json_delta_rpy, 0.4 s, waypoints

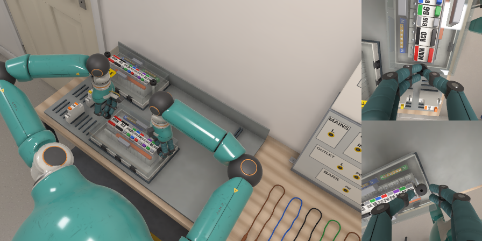R 398 92 119, 0 0 -100, -27 -96 0, 29, tips 0 -23 145, 12 23 147, -12 22 146. L 381 341 113, 1 0 -100, -99 -13 -1, 2, tips 0 11 145, 12 -8 146, -12 -9 147. Base. Camera -75 -328 1126, 48 35 -80, 65 -76 6

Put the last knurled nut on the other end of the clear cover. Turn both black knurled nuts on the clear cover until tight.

{"right": {"position": {"x": 1.1, "y": 0.8, "z": 0.0}, "rotation": {"roll": 0.2, "pitch": 0.2, "yaw": 0.0}, "thumb": {"thumb_x": 0.0, "thumb_y": 0.7, "thumb_z": -0.1}, "index": {"index_x": 0.0, "index_y": 0.5, "index_z": -0.3}, "middle": {"middle_x": 0.0, "middle_y": 0.5, "middle_z": 0.0}}, "left": {"position": {"x": -0.2, "y": 0.6, "z": -7.8}, "rotation": {"roll": 0.0, "pitch": -0.1, "yaw": -37.8}, "grip": 0.08, "thumb": {"thumb_x": 0.0, "thumb_y": 5.4, "thumb_z": 2.2}, "index": {"index_x": 0.0, "index_y": -1.5, "index_z": 0.7}, "middle": {"middle_x": 0.0, "middle_y": -4.9, "middle_z": 1.5}}, "base": {"forward": -0.3, "left": -0.1, "turn_left": 0.0}}
